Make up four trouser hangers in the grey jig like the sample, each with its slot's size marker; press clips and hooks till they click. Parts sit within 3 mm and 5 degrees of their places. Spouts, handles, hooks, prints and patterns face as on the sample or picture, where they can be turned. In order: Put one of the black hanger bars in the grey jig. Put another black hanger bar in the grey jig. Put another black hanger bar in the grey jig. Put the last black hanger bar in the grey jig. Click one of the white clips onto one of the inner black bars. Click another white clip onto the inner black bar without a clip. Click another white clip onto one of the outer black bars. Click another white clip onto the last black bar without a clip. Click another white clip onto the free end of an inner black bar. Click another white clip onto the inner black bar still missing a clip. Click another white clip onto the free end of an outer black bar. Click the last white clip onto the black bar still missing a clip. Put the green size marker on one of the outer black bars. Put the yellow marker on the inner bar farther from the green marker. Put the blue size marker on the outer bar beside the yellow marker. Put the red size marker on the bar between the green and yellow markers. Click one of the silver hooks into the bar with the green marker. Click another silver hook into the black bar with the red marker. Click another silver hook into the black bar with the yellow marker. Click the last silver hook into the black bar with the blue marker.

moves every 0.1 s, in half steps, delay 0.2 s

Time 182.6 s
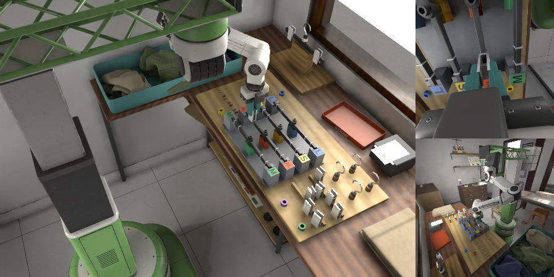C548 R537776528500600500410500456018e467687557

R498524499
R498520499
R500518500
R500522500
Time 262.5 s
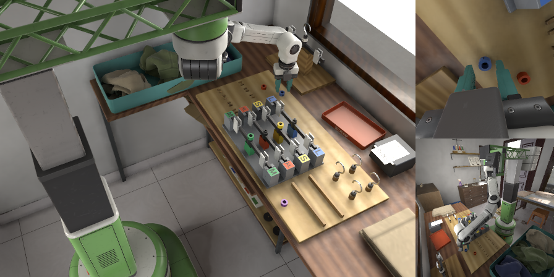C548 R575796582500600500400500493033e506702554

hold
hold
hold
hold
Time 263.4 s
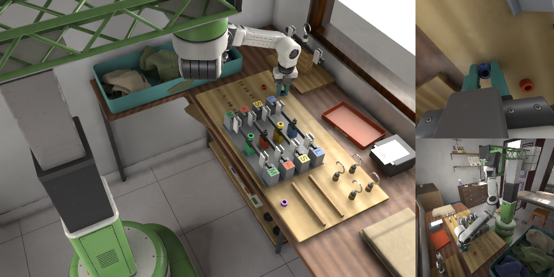C548 R575796580500600500401500489022e504700555

R502442417498434499500e476476513
R502444417497430501500e478478509
R502444417497430501500
R503448415499430502500
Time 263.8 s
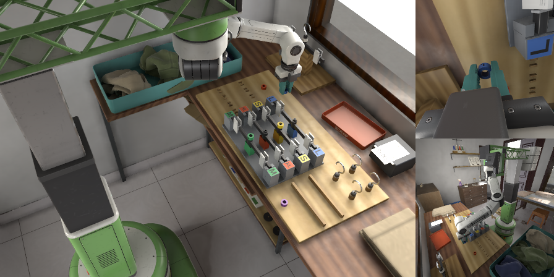C548 R576783566501600500413501451022e498694558

R503460415499430502500
R503474415500430500500
R502488417500430500500e509512495
R502496417500430500500
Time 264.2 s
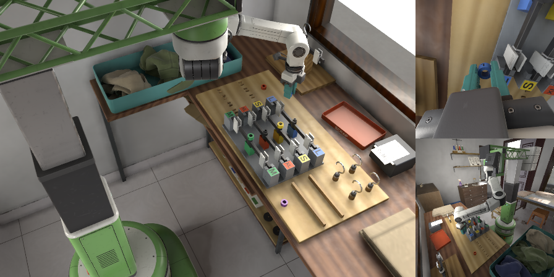C548 R576773548500600500447501415022e497694558

R501502416497430501500
R502502417498430499500
R502502426500436500500
R502500436499446502500
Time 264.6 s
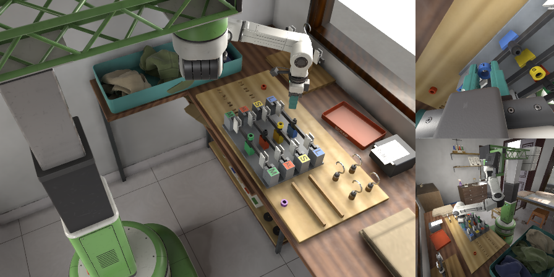C548 R576772531500600500494500400022e499700556

R501500461499468502500
R501500485500488500500
hold
hold
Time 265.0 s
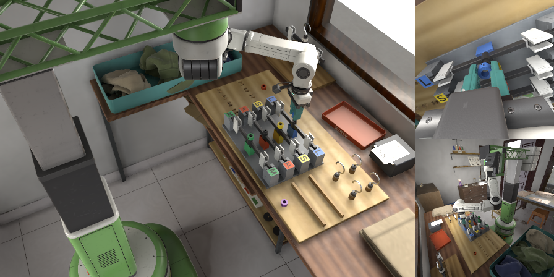C548 R577773520500600500525500403022e502704554

hold
R500506500
R502514501
R502518501e503502499
R500516500500498500500
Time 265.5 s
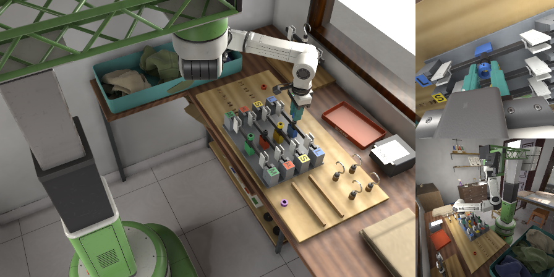C548 R577773520500600500526500403022e502705553

R500514500
R500512500
R500508500
hold
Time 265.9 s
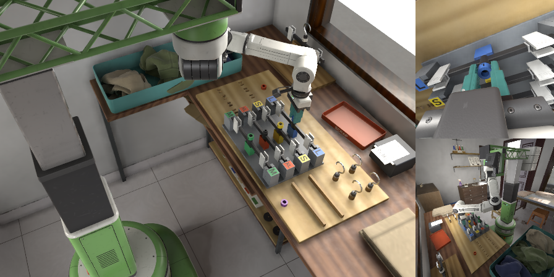C548 R577777520500600500527500404022e502706553

hold
R500502500500500500510
hold
hold
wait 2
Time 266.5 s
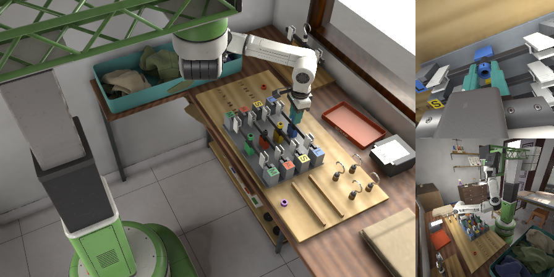C548 R577777520500600500527500404022e502706553

hold
R499480502
R498450504500502500500
R491442527500506500500
